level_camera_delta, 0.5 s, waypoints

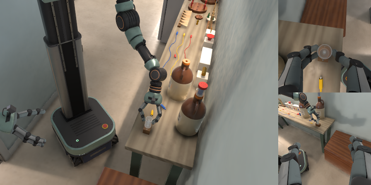R -311 750 508, 85 49 21, 26 -4 -97, 126, tips 0 -75 146, 12 74 147, -12 74 147. L 124 946 710, -12 82 -56, -98 0 21, 33, tips 0 26 145, 12 -24 146, -12 -24 147. Base. Camera 1028, 6 73 69, 100 -8 0

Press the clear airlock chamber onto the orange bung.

R500500500500500500500 L500493500500500500481t500486497i500511497m500511498 B500500500
